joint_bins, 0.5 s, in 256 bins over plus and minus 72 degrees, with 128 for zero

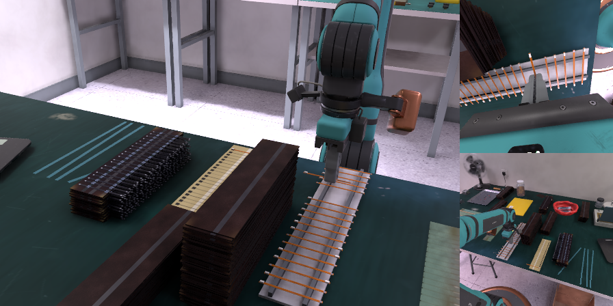R joints -1 -18 133 0 65 -86, 434 8 55, 0 0 -100, -100 6 0, 2. Camera 1165 100 470, -82 -33 -47, -37 93 1

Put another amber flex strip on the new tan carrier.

152 121 132 128 132 104 0
